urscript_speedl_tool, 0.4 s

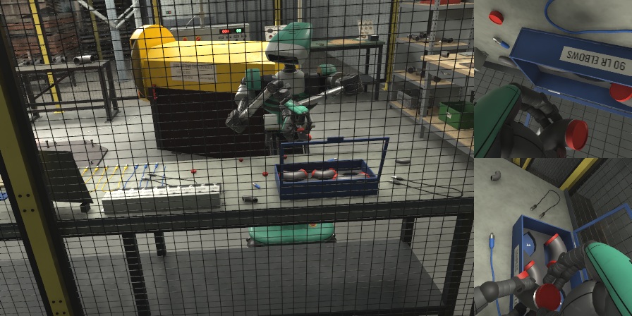R 252 588 1652, 4 100 -4, 89 -5 -46, 26, tips 15 25 124, 24 66 125, 7 66 125, -10 43 56, -22 42 50. L 262 629 1665, 52 -9 -85, 58 -69 43, 25, tips 13 -30 123, 24 -69 125, 5 -71 126, -10 -43 56, -22 -42 51. Base. Camera 809, -2 40 92, 100 6 0

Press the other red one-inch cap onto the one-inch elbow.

speedl(in_tool([0.000, 0.000, 0.004, 0.00, 0.00, 0.00]), a=5) # right
rq_move(225) # right
set_thumb([0.000, 0.000, 0.000]) # right
set_index([0.003, 0.000, -0.001]) # right
set_middle([-0.001, 0.003, 0.002]) # right
set_ring([0.000, 0.000, 0.000]) # right
set_little([0.000, 0.000, 0.000]) # right
speedl(in_tool([0.000, 0.000, 0.000, 0.00, 0.00, 0.00]), a=5) # left
rq_move(229) # left
set_thumb([0.000, 0.000, 0.000]) # left
set_index([0.000, 0.000, 0.000]) # left
set_middle([0.000, 0.000, 0.000]) # left
set_ring([0.000, 0.000, 0.000]) # left
set_little([0.000, 0.000, 0.000]) # left
set_base([0.000, 0.000, 0.000])
